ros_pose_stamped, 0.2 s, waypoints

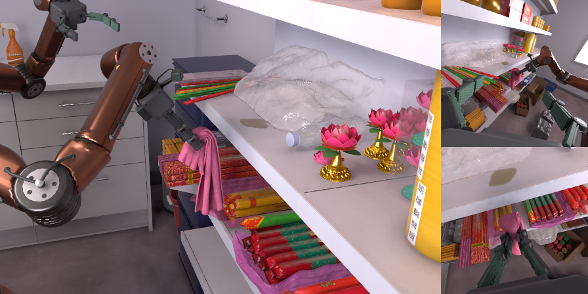R 698 -216 1047, 63 0 -78, 0 -100 0, 12. L 514 176 1263, 50 -81 -30, -86 -50 -7, 138. Camera 412 -1279 1491, 29 87 -39, 95 -31 1
right_pose: {position: {x: 0.6985, y: -0.2161, z: 1.0474}, orientation: {x: -0.943, y: -0.002, z: -0.334, w: 0.001}}
right_gripper: {position: 0.0120}
left_pose: {position: {x: 0.5142, y: 0.1756, z: 1.2635}, orientation: {x: 0.688, y: -0.419, z: 0.528, w: 0.269}}
left_gripper: {position: 0.1380}

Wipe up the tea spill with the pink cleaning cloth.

right_pose: {position: {x: 0.7114, y: -0.2141, z: 1.1161}, orientation: {x: -0.944, y: -0.002, z: -0.331, w: 0.002}}
right_gripper: {position: 0.0070}
left_pose: {position: {x: 0.5142, y: 0.1753, z: 1.2635}, orientation: {x: 0.688, y: -0.419, z: 0.528, w: 0.269}}
